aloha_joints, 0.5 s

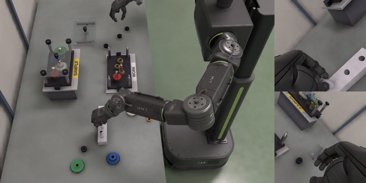R joints 121 65 -123 127 65 -56 61, 480 -218 158, 0 1 -100, 98 18 0, 20, tips 13 23 105, 20 55 105, 6 56 105, -8 34 55, -18 33 50. L joints 104 64 -122 100 64 -41 48, 568 328 69, 0 0 -100, -100 5 0, 6, tips 12 -28 105, 21 -46 106, 5 -48 106, -9 -34 56, -18 -33 50. Torso joints 711. Base. Camera 457 999 1173, -3 -60 -80, -100 5 0
[1.811, 1.117, -2.121, 1.747, 1.125, -0.716, 0.834, 0.08, 0.012, -0.028, 0.105, 0.021, -0.046, 0.106, 0.005, -0.048, 0.106, -0.009, -0.034, 0.056, -0.018, -0.033, 0.050, 2.111, 1.129, -2.142, 2.225, 1.136, -0.985, 1.068, 0.25, 0.013, 0.023, 0.105, 0.020, 0.055, 0.105, 0.006, 0.056, 0.105, -0.008, 0.034, 0.055, -0.018, 0.033, 0.050, 0.711, 0.000, 0.000, 0.000]

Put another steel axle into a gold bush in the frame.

[1.858, 1.140, -2.102, 1.763, 1.197, -0.747, 0.741, 0.00, 0.014, -0.042, 0.100, 0.018, -0.039, 0.103, 0.005, -0.042, 0.103, -0.009, -0.034, 0.052, -0.017, -0.033, 0.048, 2.101, 1.151, -2.147, 2.224, 1.125, -0.979, 1.049, 0.25, 0.013, 0.023, 0.105, 0.020, 0.055, 0.106, 0.006, 0.056, 0.105, -0.008, 0.034, 0.055, -0.018, 0.033, 0.050, 0.711, 0.000, 0.000, 0.000]
